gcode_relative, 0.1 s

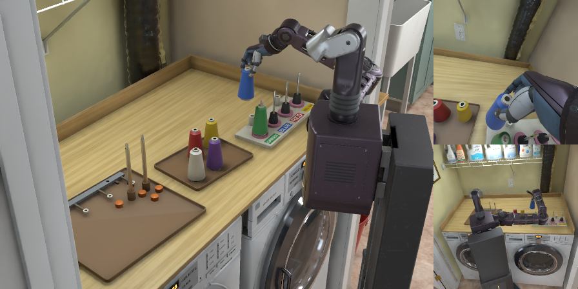R 345 -544 254, 33 26 -90, 64 -76 2, 19, tips 12 17 104, 12 60 105, 6 38 53, -8 35 47, -18 35 43. Base. Camera 107 1213 1054, 16 -84 -52, -98 -19 0

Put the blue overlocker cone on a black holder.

G91 G1 X-17.0 Y-17.5 Z2.5 A0.1 B-0.2 C-3.4 S2.6
